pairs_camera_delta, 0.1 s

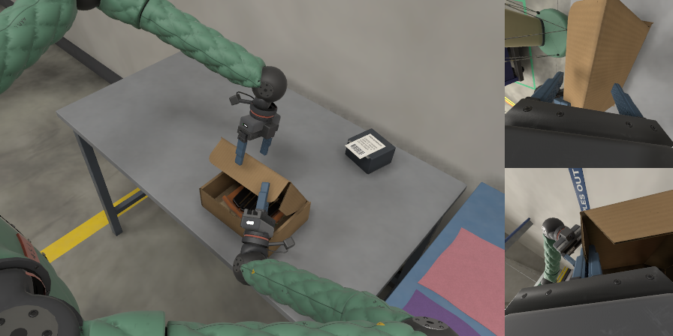R 36 51 1117, 19 -94 27, 36 32 87, 2. L -1 -36 1161, -20 81 55, 68 -29 68, 89. Base. Camera 1052, 1 -70 -72

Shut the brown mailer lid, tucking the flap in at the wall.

R: position x=+0 y=+0 z=+0 rotation rx=+0.1 ry=+0.4 rz=-0.4 grip=+1 | L: position x=+0 y=+1 z=+1 rotation rx=+0.0 ry=-0.4 rz=-0.3 | base forward=+0 left=+0 turn_left=+0.0
